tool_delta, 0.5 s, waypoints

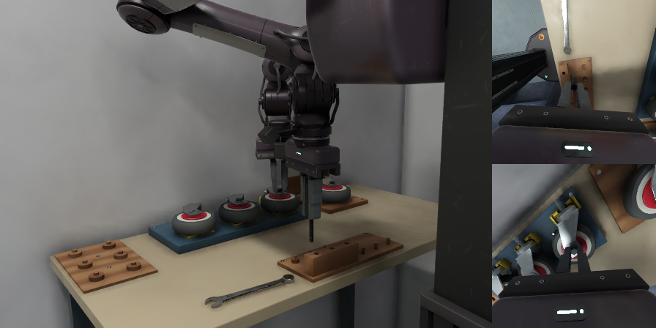R 74 281 1097, 0 100 0, 100 0 6, 11. L 110 248 786, 0 100 0, -38 0 92, 11. Base. Camera 1202, -1 20 98, 100 3 0

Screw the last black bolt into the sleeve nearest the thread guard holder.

R500500501501500634489 L557593468501500420489 B500500500
